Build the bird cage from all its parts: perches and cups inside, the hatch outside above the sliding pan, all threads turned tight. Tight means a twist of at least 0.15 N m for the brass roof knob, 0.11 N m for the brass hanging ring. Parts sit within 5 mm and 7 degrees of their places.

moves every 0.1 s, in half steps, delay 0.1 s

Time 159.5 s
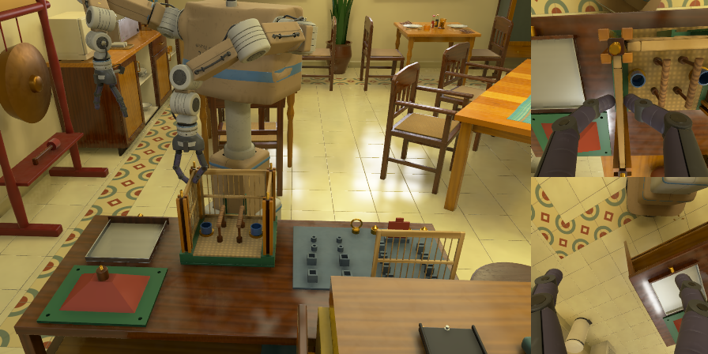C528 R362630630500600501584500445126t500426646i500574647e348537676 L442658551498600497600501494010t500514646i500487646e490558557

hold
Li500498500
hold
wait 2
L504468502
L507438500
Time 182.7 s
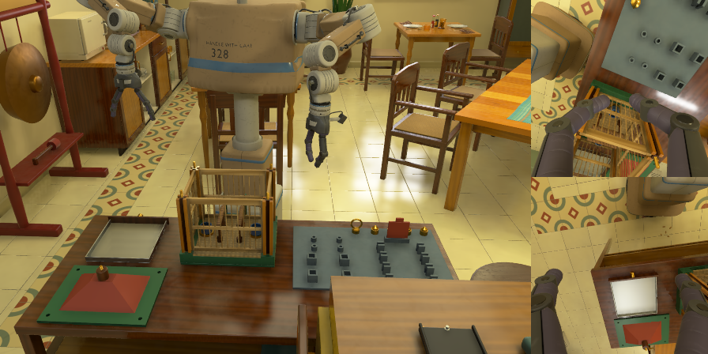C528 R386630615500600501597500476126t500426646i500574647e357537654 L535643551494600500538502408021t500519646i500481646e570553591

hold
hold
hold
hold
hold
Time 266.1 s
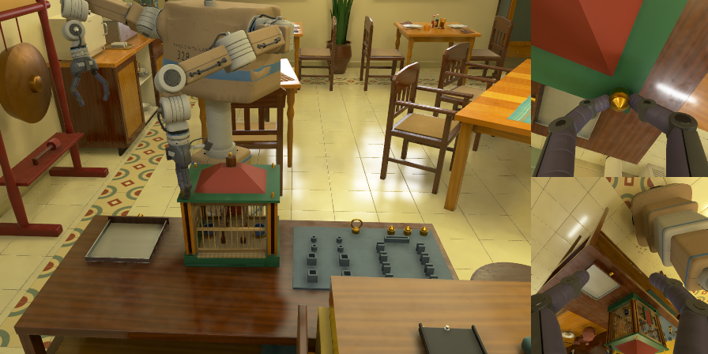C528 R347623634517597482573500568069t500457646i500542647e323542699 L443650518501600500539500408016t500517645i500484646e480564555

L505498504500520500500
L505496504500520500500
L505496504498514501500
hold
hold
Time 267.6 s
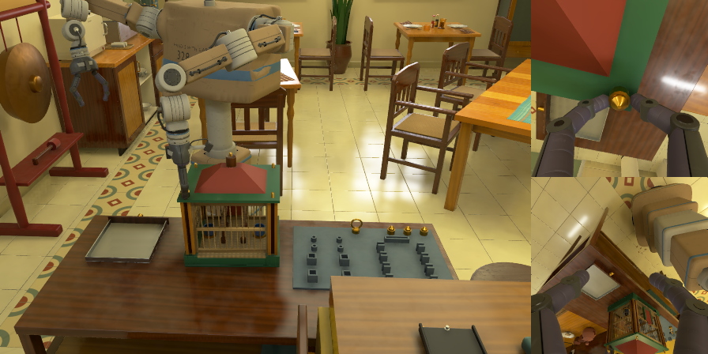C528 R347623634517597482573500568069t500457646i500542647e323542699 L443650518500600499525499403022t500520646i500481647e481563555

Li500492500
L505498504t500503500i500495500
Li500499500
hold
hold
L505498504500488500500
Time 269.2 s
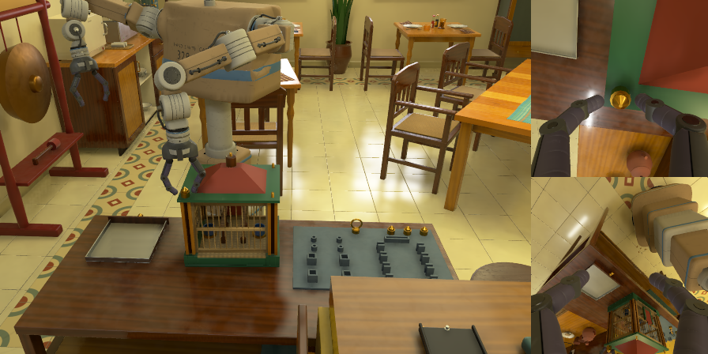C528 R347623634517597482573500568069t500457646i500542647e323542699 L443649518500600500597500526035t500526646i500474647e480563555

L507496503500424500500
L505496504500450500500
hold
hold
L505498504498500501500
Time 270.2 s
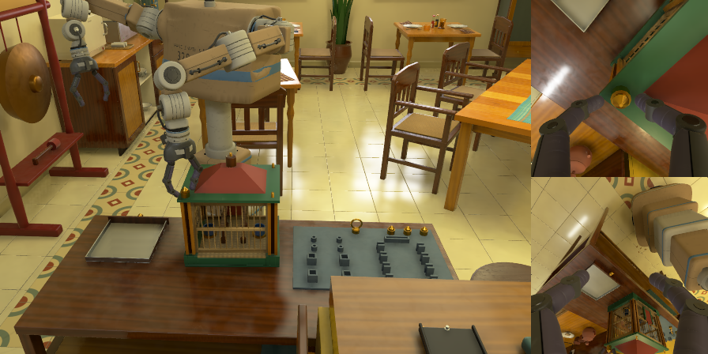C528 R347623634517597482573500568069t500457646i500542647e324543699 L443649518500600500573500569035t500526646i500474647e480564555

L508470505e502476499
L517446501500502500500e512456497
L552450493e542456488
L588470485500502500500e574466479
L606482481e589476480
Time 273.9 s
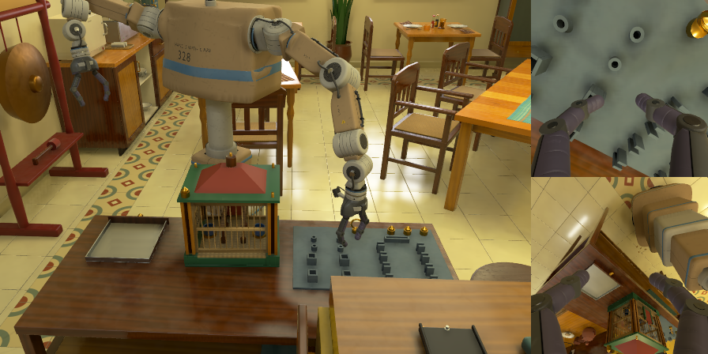C528 R348622633517597482573500568069t500457646i500542647e323543698 L562695523500600500581500559036t500527646i500474647e552585563

hold
hold
B499501506
B497505520
B495510538
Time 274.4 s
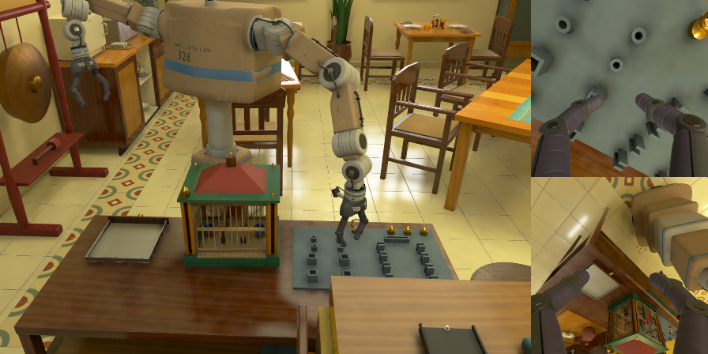C528 R348623633517597482573500568069t500457646i500542647e323543698 L562695524500600500580500560036t500527646i500474647e552585564

B494513551
B493514558
B493513554
B494511543
L495494503 B496507527
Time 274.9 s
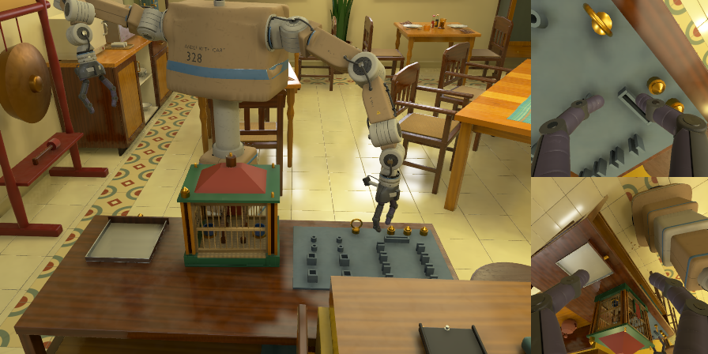C528 R363622614520597485560500580069t500457646i500542647e326543673 L593695545500600500568500573036t500527646i500474647e576585583

hold
hold
hold
hold
hold
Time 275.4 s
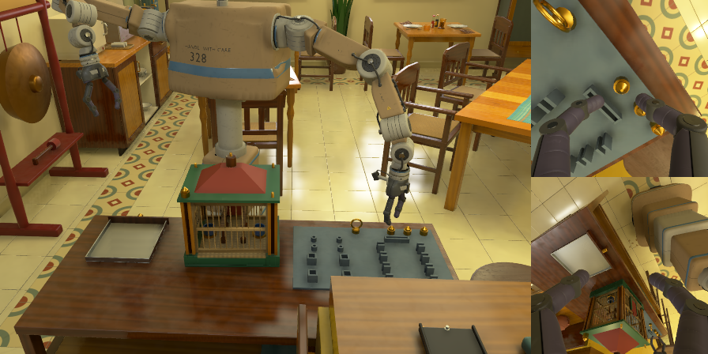C528 R366623610521597486556500583069t500457646i500542647e328543667 L599695551500600500565500576036t500527646i500474647e581585588

hold
hold
hold
L499512506
L500528507
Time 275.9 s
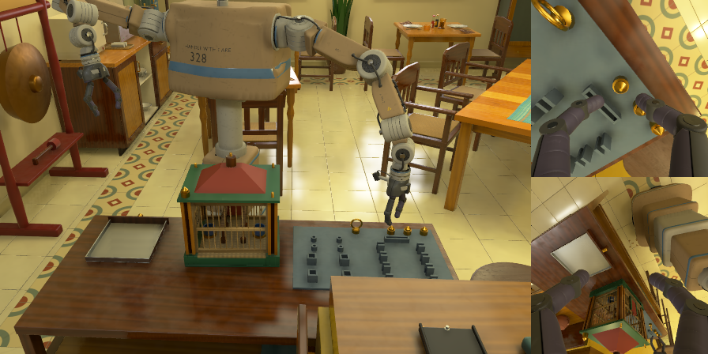C528 R367622610521597486556500583069t500457646i500542647e328543667 L600695551500600500565500576036t500527646i500474647e581585588

L500532507
L499528506
L499528503
L499524503
hold
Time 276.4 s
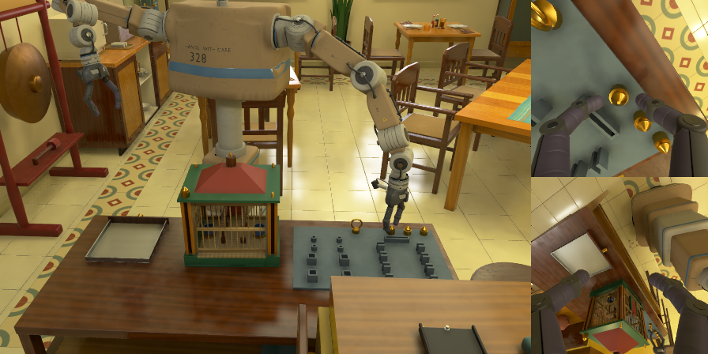C528 R367622610521597486556500583069t500457646i500542647e328543667 L600704552500600500565500576036t500527646i500474647e577593587

L499500503
hold
Lt500496500i500505500
hold
Lt500496500i500505500
Lt500496501i500505500
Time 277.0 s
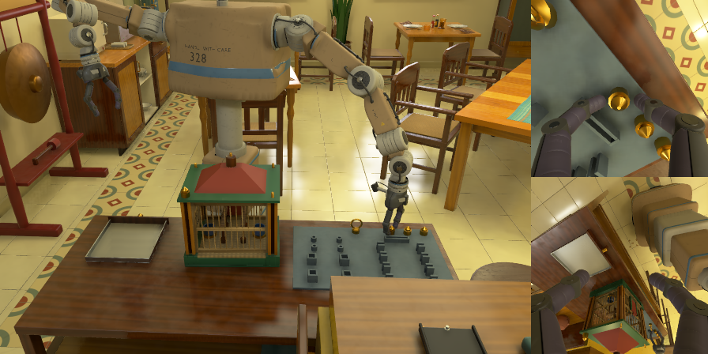C528 R366622610521597486556500583069t500457646i500542647e328543667 L600706552500600500565500576029t500524646i500478647e575595587

Lt500496500i500505500
Lt500495500i500505500
Lt500499499i500502499
Lt500494498i500508497
Lt500490496i500516493
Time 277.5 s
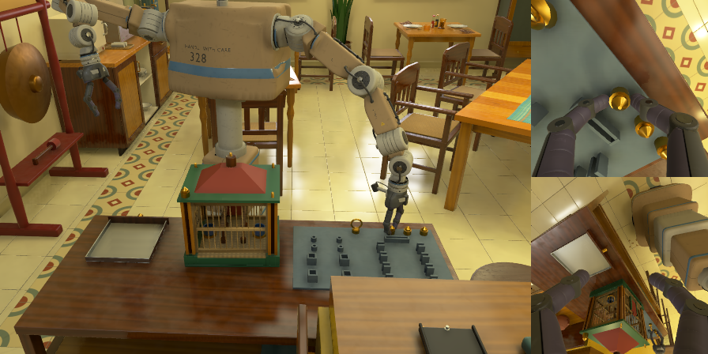C528 R366622610521597486556500583069t500457646i500542647e328543667 L600705552500600500565500576021t500520646i500482647e575595587

Lt500486495i500520492
Lt500487495i500519492
hold
hold
L499470503
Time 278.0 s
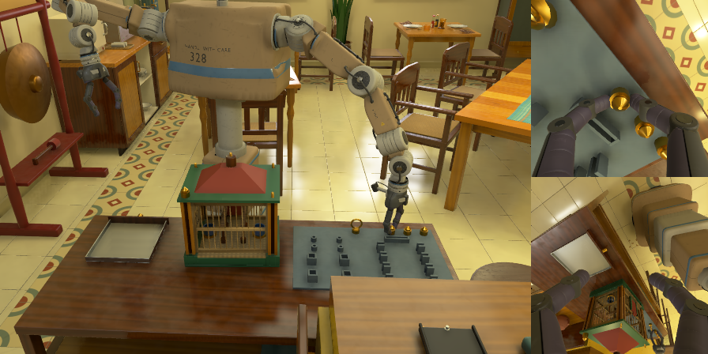C528 R366622610521597486556500583069t500457646i500542647e328543667 L600706552500600500565500576018t500518645i500484646e575595587

L498440504
L493414504
L482404505
L454410505501502502500
L428426505
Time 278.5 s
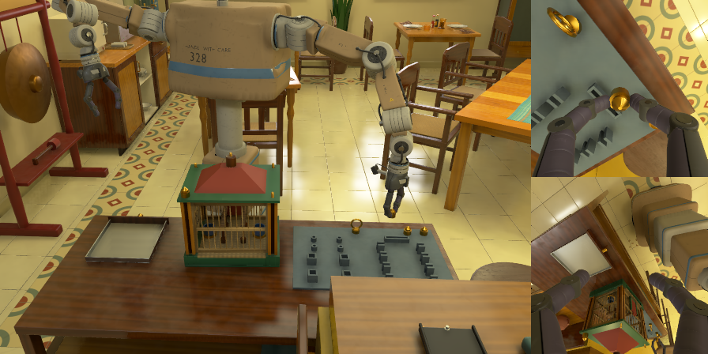C528 R367622610521597486556500583069t500457646i500542647e328543667 L597687552501600500565500576018t500518645i500484646e585580591

L412434506
L406438505500502500500
L408442504
L407442506501502502500
L405440507
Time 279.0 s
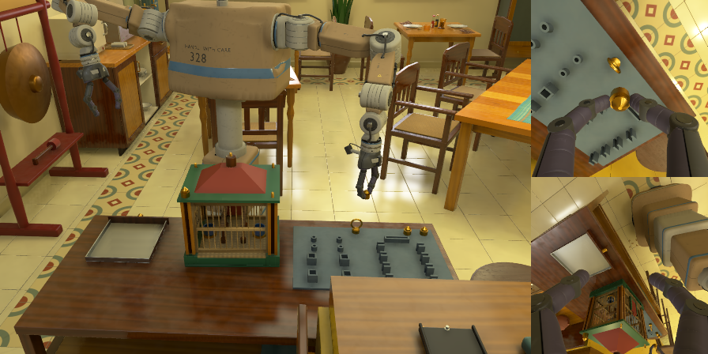C528 R366623610521597486556500583069t500457646i500542647e328543667 L574671553500600499566500575018t500518645i500484646e590572596

L407442506
L406442505503502501500
L408442504e468478456
Re501500497 L404440506501502502500e460468452
L407442506e451458453
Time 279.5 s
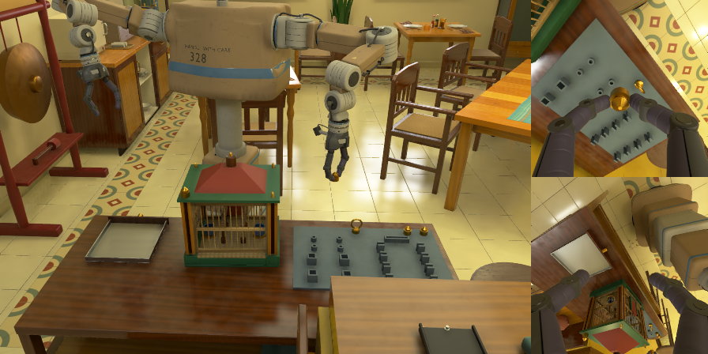C528 R366623610521597486556500583069t500457646i500542647e328543667 L549656553500600500568500574018t500518645i500484646e585568589

L407444506e446446451
L407446506500502500500e437442452
L407452509e429444455
L401458512503502501500e421448457
L398468514e418466460
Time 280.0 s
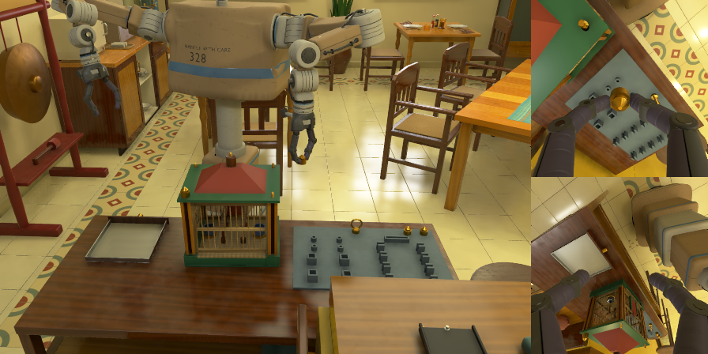C528 R366622610521597486556500583069t500457646i500542647e328543667 L524642555501600499569500573018t500518645i500484646e570554577

L396478518501502502500e413478463
L397488520e409486468
L395492521e402490472
L398494522501502502500
L400494521
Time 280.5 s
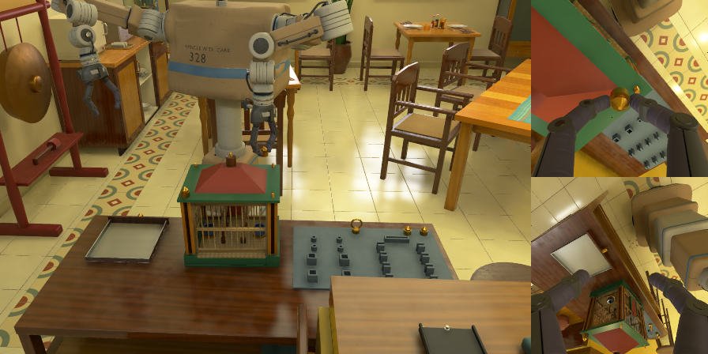C528 R366623610521597486556500583069t500457646i500542647e328543667 L495638559501600500569499572018t500518645i500484646e546547568

L399498516498502501500
L395502514498502501500
L397508508
L399516505499502503500e397514513
L405520499
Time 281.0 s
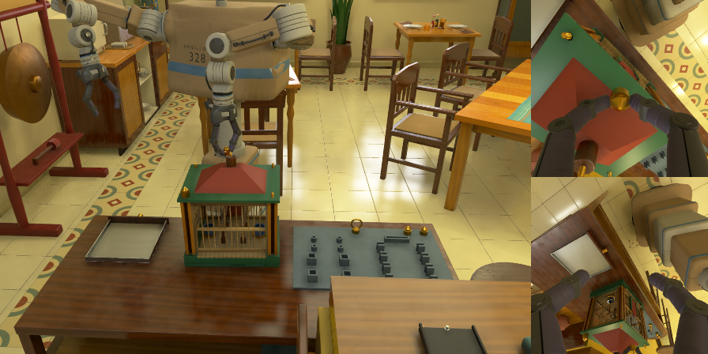C528 R366623610521597486556500583069t500457646i500542647e328543667 L466640562501600501571499571018t500518645i500484646e518549566

L410520495498502501500
L431516496
L454510498
L480504498
L497500499
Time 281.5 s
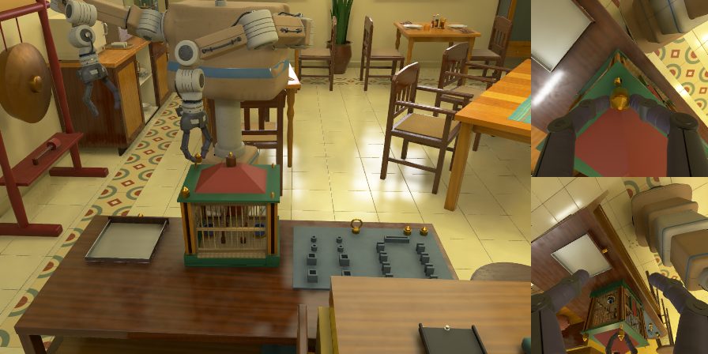C528 R366623610521597486556500583069t500457646i500542647e328543667 L446645561501600500571499570018t500518645i500484646e496554572

hold
hold
hold
hold
L507498503
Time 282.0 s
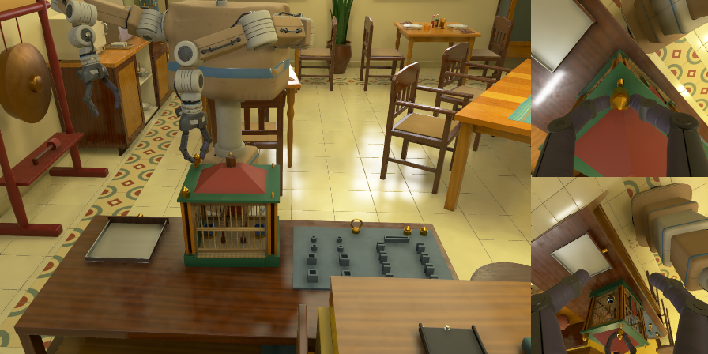C528 R366623610521597486556500583069t500457646i500542647e328543667 L446645561500600500571500570018t500518645i500484646e495554572

L508498502
L508498502
hold
hold
hold
L500498504
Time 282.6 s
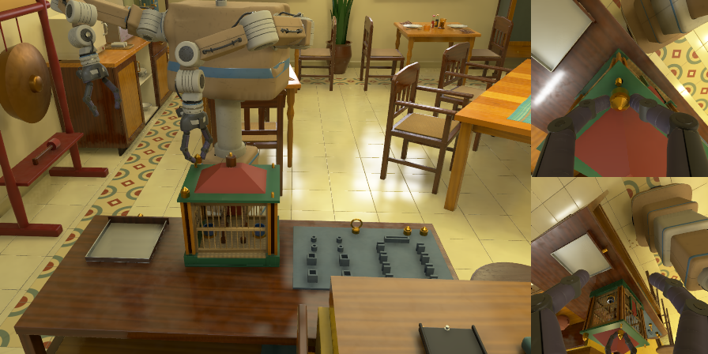C528 R366623610521597486556500583069t500457646i500542647e328543667 L447645561500600500571500570018t500518645i500484646e496554572

L497500507
L496500509
L495500510
L496502509
L499504506
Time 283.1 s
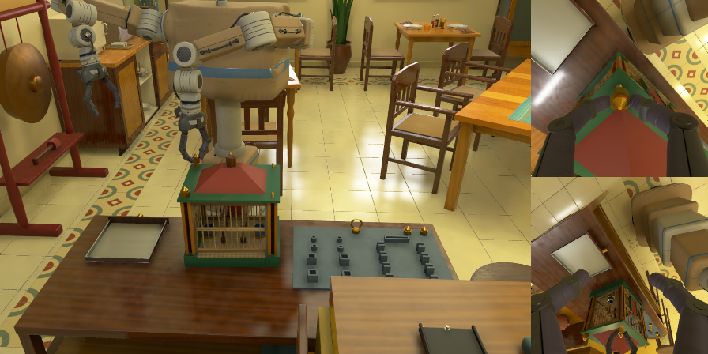C528 R366623610521597486556500583069t500457646i500542647e328543667 L445646563501600500571500570018t500518645i500484646e495555572

L500506504
L502508503
L504508502
L505508504
L505510504
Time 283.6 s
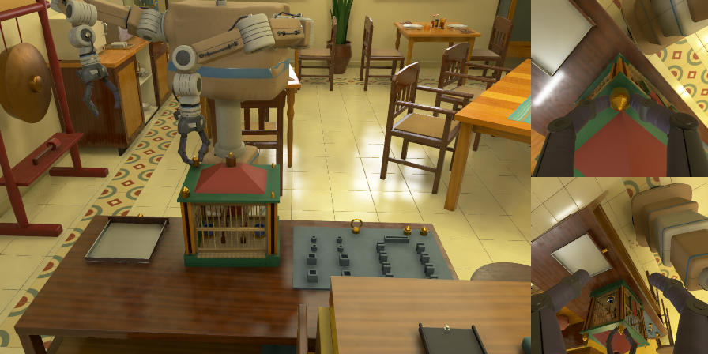C528 R366623610521597486556500583069t500457646i500542647e328543667 L445648563500600500571500570018t500518645i500484646e494556572

L504510502
hold
L504496502
hold
hold
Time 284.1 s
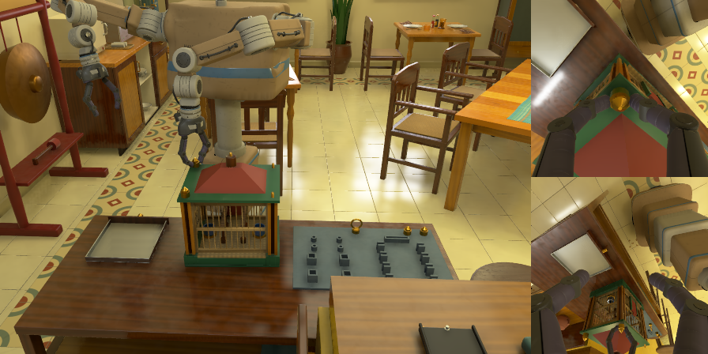C528 R366623610521597486556500583069t500457646i500542647e328543667 L445649563501600500571500570018t500518645i500484646e493557572

hold
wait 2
L504498502501524502500i500517493
L504498502501550502500
L504498502500576500500t500489496i500516494
L504498502500596500500
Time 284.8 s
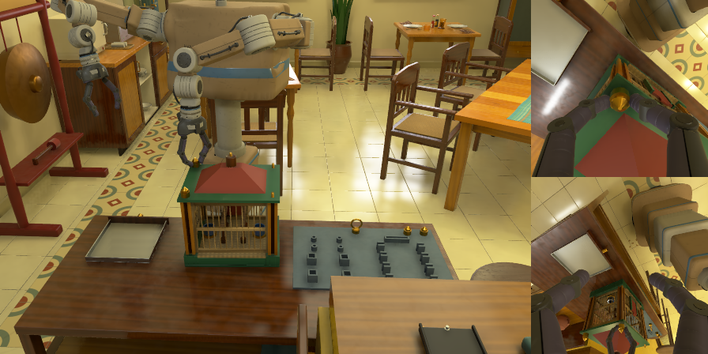C528 R366623610521597486556500583069t500457646i500542647e328543667 L445649563500600500583500556018t500518645i500484646e494557572

L504498502500604500500e487476513
L504498502500608500500i500516494
L505498504500608500500
L505498504500606500500e493490507
L505498504500606500500e498500501
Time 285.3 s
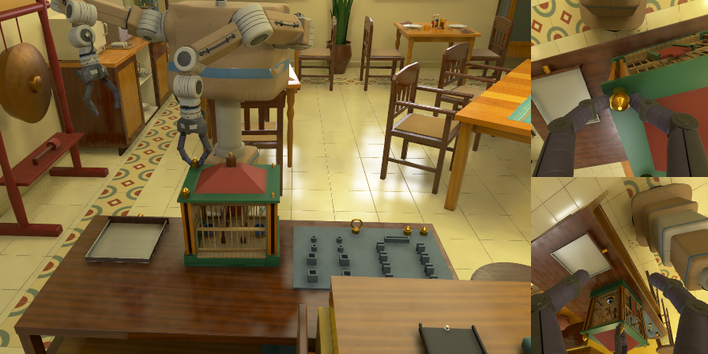C528 R366623610521597486556500583069t500457646i500542647e328543667 L445649563500600500594500465018t500518645i500483646e492551575

L505498504500606500500e497506499
L507498503500608500500e497508499
L506498501500606500500
L504498502500606500500e495500503
L506498501500606500500e494506502
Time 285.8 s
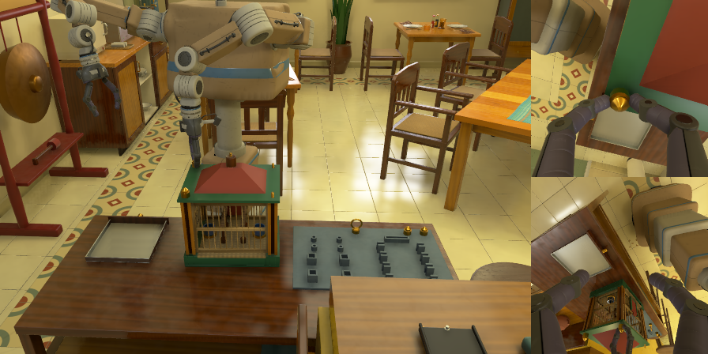C528 R366623610521597486556500583069t500457646i500542647e328543667 L445649564500600500521500402018t500518645i500483646e492550575

L506498501500610500500e498502501
L506498501500610500500e498502501
L506498501500606500500e497506499
L506498501500608500500e497506499
L506498501500606500500
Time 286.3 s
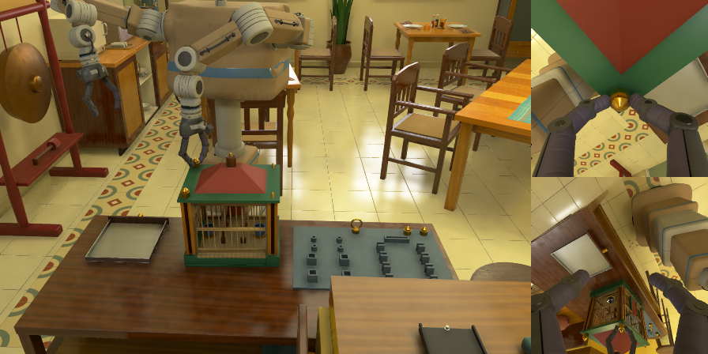C528 R366623610521597486556500583069t500457646i500542647e328542667 L445649564500600500429500430018t500518645i500483646e492550575

L503498501501608502500e497502502
L503498501501606502500e496508500
L503498501500608500500e497502502
L504498500500608500500e495500503
L503498501500610500500e497502502
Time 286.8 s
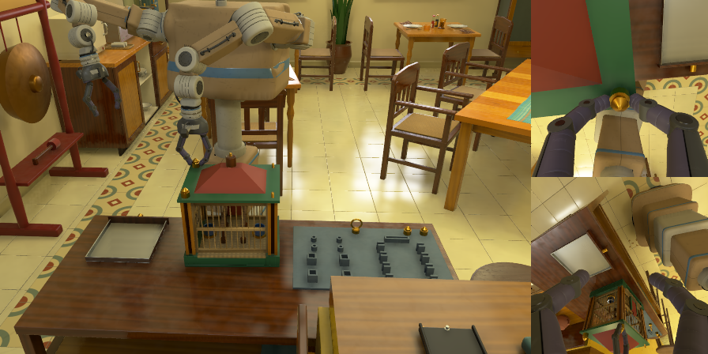C528 R366623610521597486556500583069t500457646i500542647e328543667 L445650563500600500402500521018t500518645i500483646e492550575

L503498501500608500500e496508500
L504498502501604502500t500492498i500512496
L504498502501584502500t500497499i500504499e495498503
L504498502500562500500t500501500i500499500
L504498502500534500500t500503500i500497500
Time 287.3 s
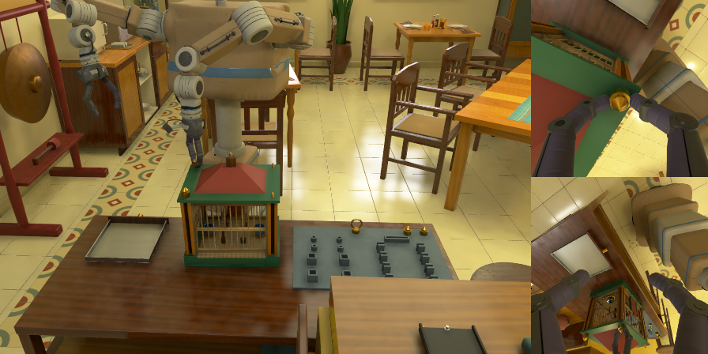C528 R366623610521597486556500583069t500457646i500542647e328542667 L445649563500600501460500591019t500519646i500483646e491549575

L504498502498508501500t500505500i500495500
L504498502498478501500t500506500i500493500
L503498501500452500500t500503500
L501498502500422500500i500497500
L502498503500400500500
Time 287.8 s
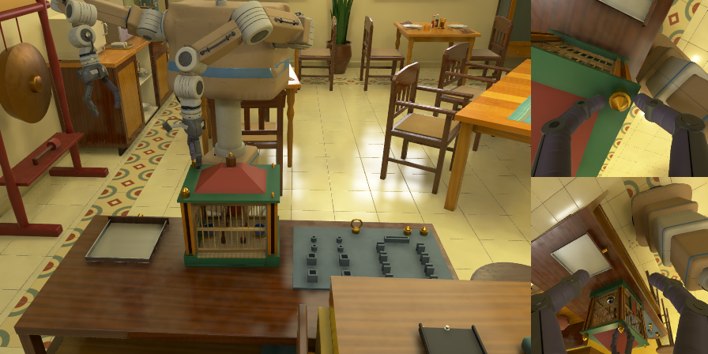C528 R366623610521597486556500583069t500457646i500542647e328543667 L445650563500600500458500591033t500525646i500476647e492550575

L504498502500394500500
L504498502500388500500
L504498502500390500500
L504498502500388500500
L505498504499388498500
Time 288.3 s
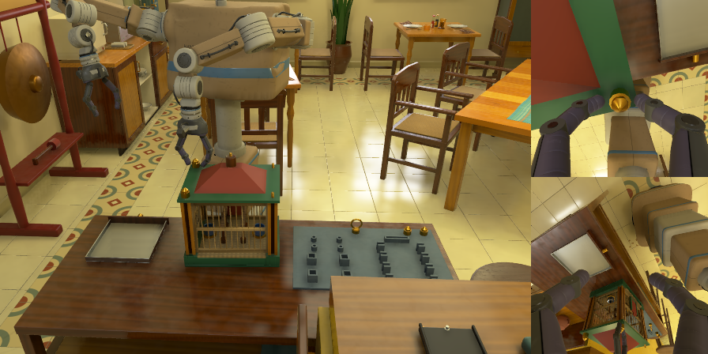C528 R366623610521597486556500583069t500457646i500542647e328543667 L445650563500600501401500515033t500525646i500475647e494556572

L504498502499390498500e497512499
L504498502500388500500e495500503
L502496503498388501500e495498503
L504496502500386500500e497500502
L504496502500388500500e495500503
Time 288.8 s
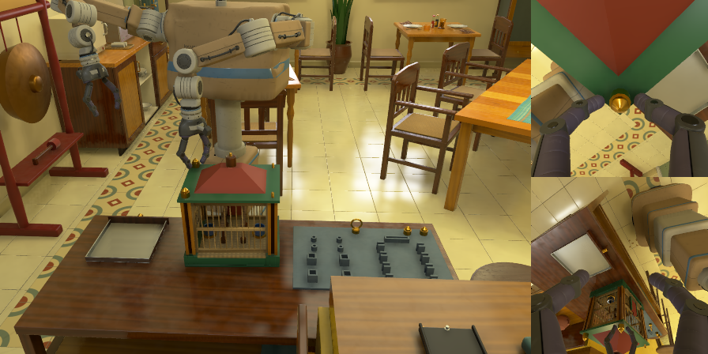C528 R366623610521597486556500583069t500457646i500542647e328543667 L445650563500600500437500422033t500525646i500475647e494559572

L504498502500390500500e497500502
L504498502500390500500e497500502
L504498502500388500500e495500503
L505498504500388500500
L504498502500388500500e494506502
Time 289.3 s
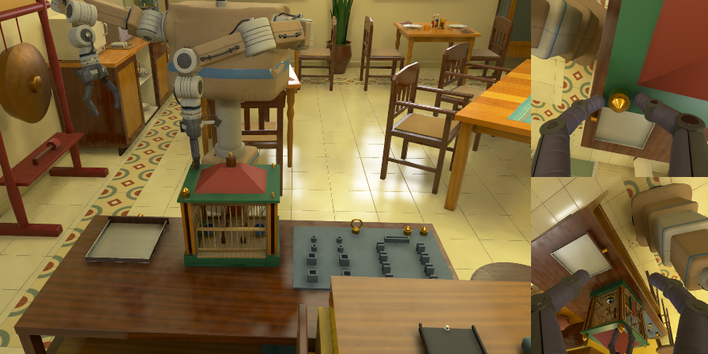C528 R366623610521597486556500583069t500457646i500542647e328543667 L445650563500600500535500406033t500525646i500475647e494558572

L504498502500390500500e495496503
L502496503500390500500
L504498502500388500500e497502502
L504496502500388500500e495494503
L504498502500388500500e495500503
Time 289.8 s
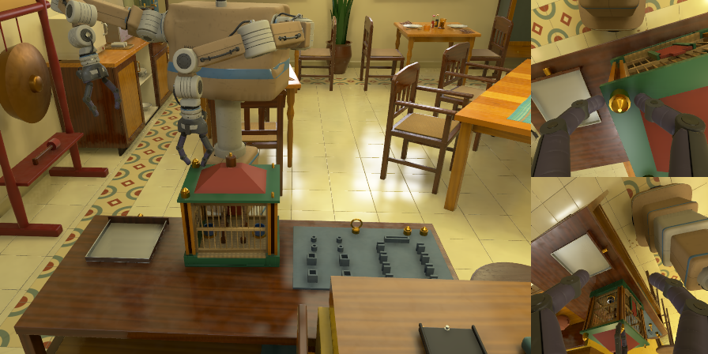C528 R366623610521597486556500583069t500457646i500542647e328543667 L445650563500600500598500482033t500525646i500475647e494559572

L505498504500388500500e497502502
L504498502500390500500t500495500i500505500
L504496502500410500500
L504498502500436500500t500496500i500505500
L504498502500466500500t500496500i500505500
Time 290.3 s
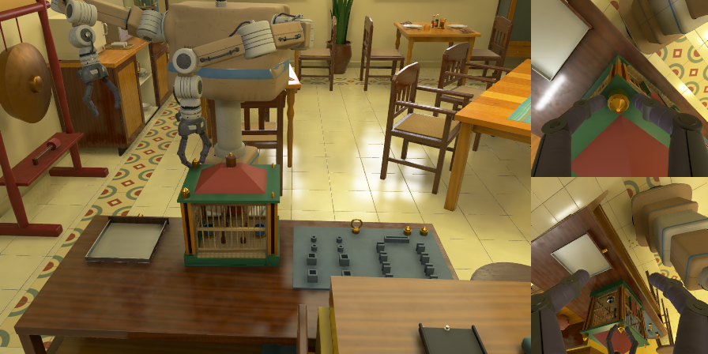C528 R366623610521597486556500583069t500457646i500542647e328543667 L445650563500600500570500572027t500521646i500478647e494561571

Lt500496500i500502500
Lt500496500i500500499
Lt500497499i500506498
L504498502498504501500t500494497i500513495
L504498502500522500500t500491496i500519494
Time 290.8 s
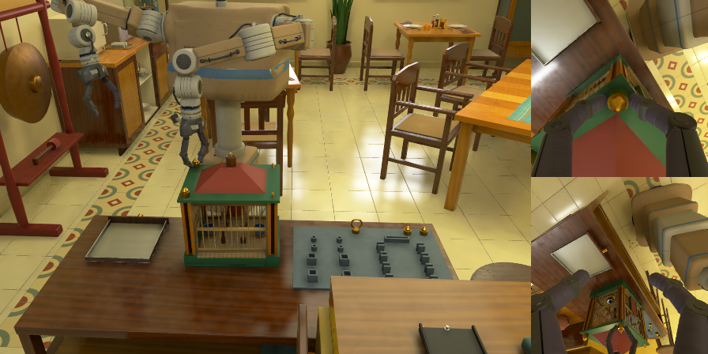C528 R366623610521597486556500583069t500457646i500542647e328543667 L445650563500600500558499581022t500518646i500479647e495562571

L504496502500546500500i500517494
L504496502500576500500e495482503
L506498501500600500500t500490496
L506498501500608500500e489476509
L506496501500610500500
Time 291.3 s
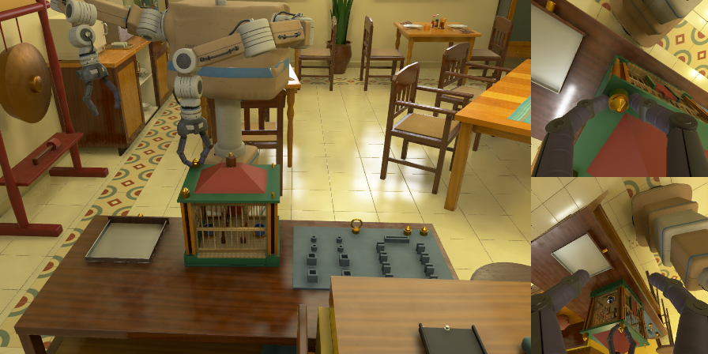C528 R366622610521597486556500583069t500457646i500542647e328542667 L445650563500600500591500541020t500518646i500481646e494559572

L504496502501608502500
L504498502501610502500e490476511
L506496501500612500500
L506496501500612500500
L504496502500612500500e494492506
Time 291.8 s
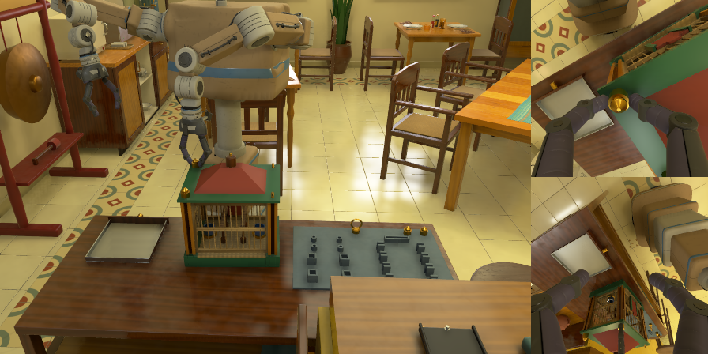C528 R366623610521597486556500583069t500457646i500542647e328543667 L445650563500600500582500443020t500518645i500481646e492552574

L504496502500608500500e498502501
L504498502500608500500e496508500
L503498501500610500500e496508500
L503496501500608500500
L504496502500610500500e497500502
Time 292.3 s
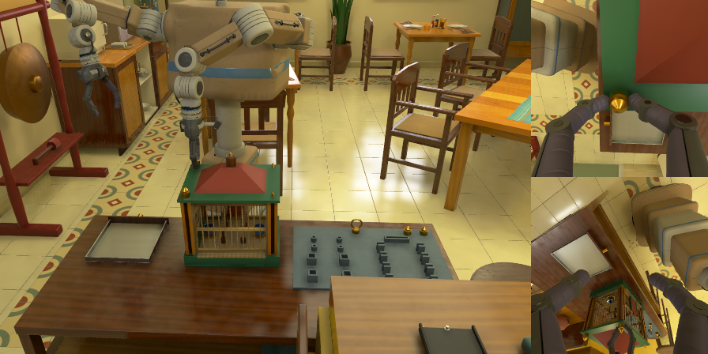C528 R366623610521597486556500583069t500457646i500542647e328543667 L445650563501600500493500400020t500518645i500481646e492551575

L504498502500612500500e500504500
L504498502501610502500e497508499
L504496502501610502500e497500502
L504498502500612500500e495500503
L504498502498610501500e494506502
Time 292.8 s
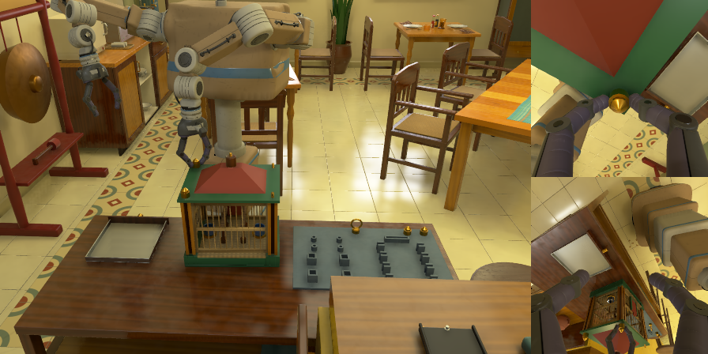C528 R366623610521597486556500583069t500457646i500542647e328543667 L445650563500600501411500454020t500518645i500482646e492551575

L504496502500608500500e496508500
L504496502500612500500
L504498502501610502500e495500503
L504498502501612502500e497506499
L504496502500606500500t500492497i500512496
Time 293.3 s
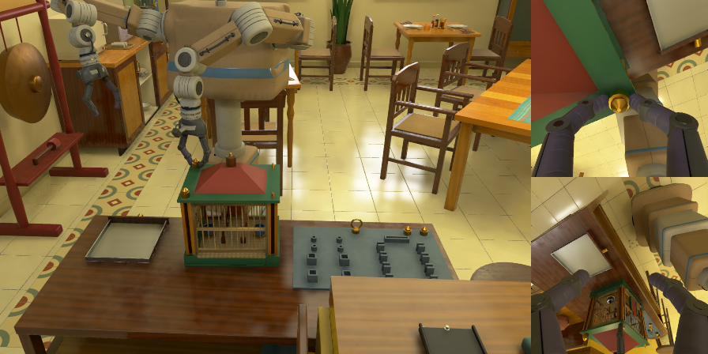C528 R366623610521597486556500583069t500457646i500542647e328543667 L445650563500600500415500552020t500518645i500482646e491550575

L504498502500586500500t500497499i500504499
L504496502500564500500t500501500i500499500
L504496502498534501500t500503500i500497500
L504498502500508500500t500505500i500495500
L503498501500478500500
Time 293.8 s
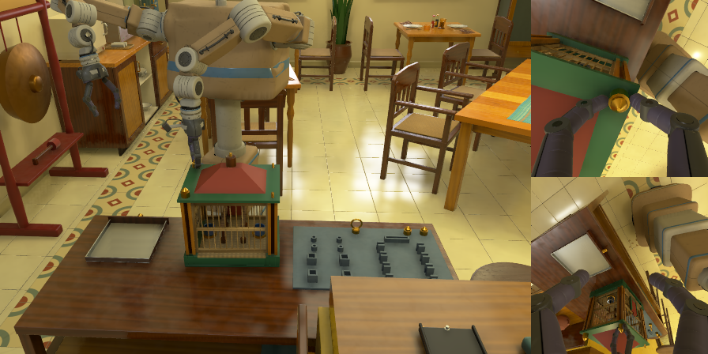C528 R366623610521597486556500583069t500457646i500542647e328542667 L445650563500600500468500595024t500520646i500480646e490548576

L503498501500452500500t500503500
L504496502500422500500t500502500
L504496502498400501500i500499500
L504498502498392501500
L504498502500390500500
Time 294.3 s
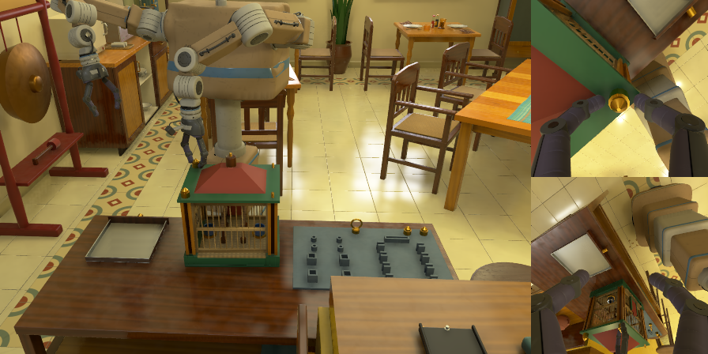C528 R366623610521597486556500583069t500457646i500542647e328542667 L445650563500600500424500565033t500525646i500476647e492551574

L504498502500388500500
L504498502500388500500
L504498502500390500500
L502498503500390500500
L504498502500390500500e497508502
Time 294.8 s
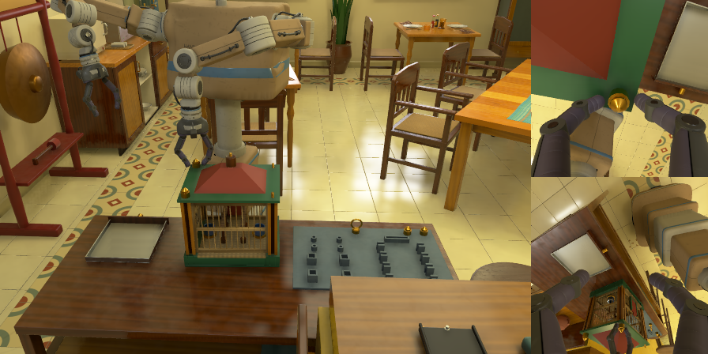C528 R366623610521597486556500583069t500457646i500542647e328542667 L445650563500600500405500467033t500525646i500475647e494558572

L504498502499390498500e493496504
L504496502499386498500e492498505
L504496502500388500500e496504500
L504498502500390500500e498502501
L503498501500388500500e495498503
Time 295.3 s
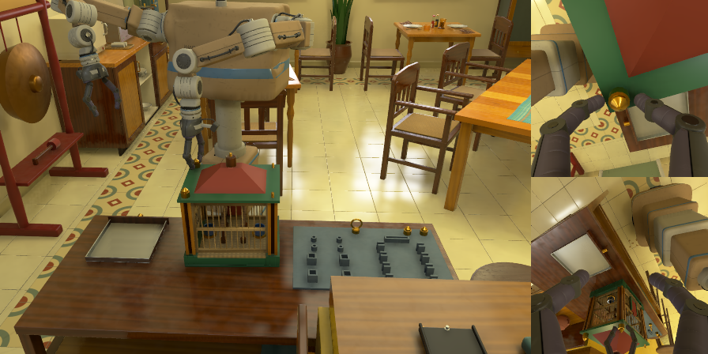C528 R366623610521597486556500583069t500457646i500542647e328542667 L445650563500600500480500402033t500525646i500475647e494559572

L504500502500388500500e495502503
L504496502500390500500e497498502
L505498504500388500500e498502501
L504496502500388500500e497506499
L504498502500388500500e496504500
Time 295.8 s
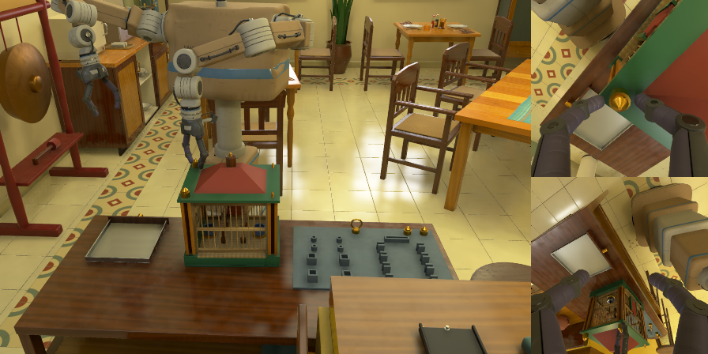C528 R366623610521597486556500583069t500457646i500542647e328543667 L445650563500600500574500432033t500525646i500475647e494559572

L503498501500388500500e495498503
L504498502500390500500e495504503
L504496502500390500500e497502502
L504496502500388500500e495498503
L504498502500394500500t500496500i500505500
